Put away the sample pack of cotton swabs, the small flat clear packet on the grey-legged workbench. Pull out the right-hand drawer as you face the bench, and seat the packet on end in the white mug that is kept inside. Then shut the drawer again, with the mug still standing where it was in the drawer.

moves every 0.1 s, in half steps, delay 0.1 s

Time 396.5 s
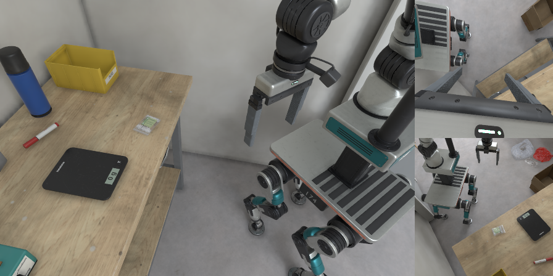C548 R541618360500600500417500444128e612524406

hold
R495508506500502503500
R488522514499504506494
R474548529498510514500
R461576545497514520486
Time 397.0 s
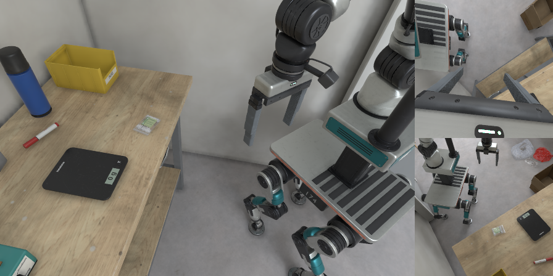C548 R540620361498600500417498445122e612524407

R449600559496520525500
R442614567494522526486
R439620572494524526500
R437622573492524526485
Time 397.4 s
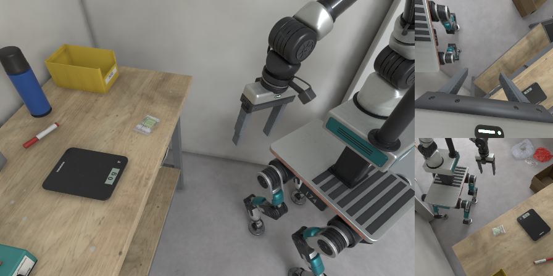C548 R532636370485599498412486455094e612524408

R434620573490524524500
R433620571490524524486
R429618572490522524500
R427618570489522525485
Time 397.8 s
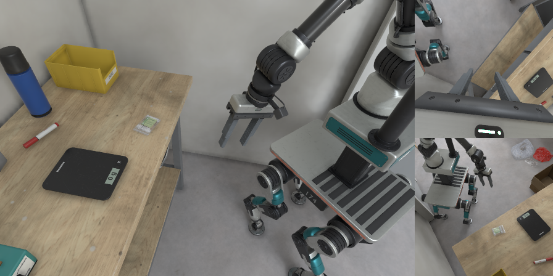C548 R521655382472596496410472468065e604528408

R421614572488522528500
R417612570487522529486
R409608569486522535500
R402604566485522538500
